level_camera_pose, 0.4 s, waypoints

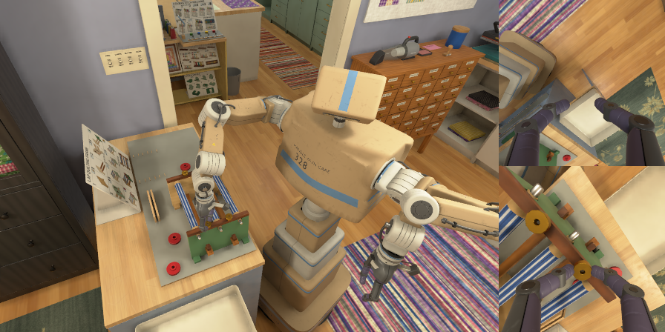R -127 917 652, 0 100 0, -28 0 -96, 20, tips 0 -18 145, 0 19 146. L 344 801 360, -13 99 -11, -18 -14 -97, 34, tips 0 26 146, 0 -25 147. Base. Camera 1116, 2 69 73, 100 -3 0
R468729413500600500472500404020t500500500i500500500 L586700340487599489482486403034t500500500i500500500 B500500500

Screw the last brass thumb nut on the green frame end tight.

R468729413500600500472500404002t500499500i500499500 L586700340487599488482486403062t500515500i500484500
